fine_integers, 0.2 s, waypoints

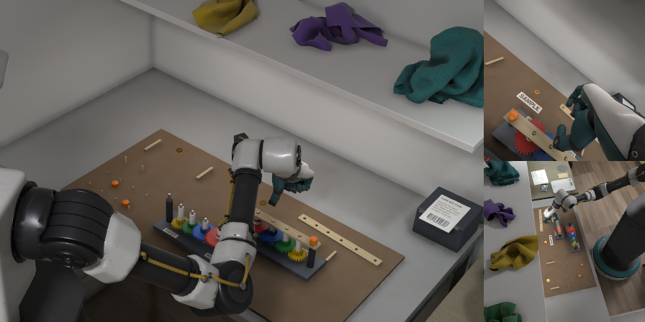R 551 -477 125, 4 11 -99, 93 -37 -1, 23, tips 16 20 106, 16 74 107, 6 44 74, -10 40 66, -21 39 60. Base. Camera -861 -511 1263, 80 7 -60, 13 -99 5
55093,-47717,12505,-25424,-17227,-1385,2317,1617,2044,10634,1645,7369,10726,618,4354,7439,-1024,3981,6614,-2126,3868,5987,0,0,0

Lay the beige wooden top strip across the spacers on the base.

55458,-52765,11091,-26228,-16171,-1425,2052,1619,2100,10638,1643,7105,10704,619,4353,7388,-1025,4077,6570,-2124,3963,5892,-1,-8,-1
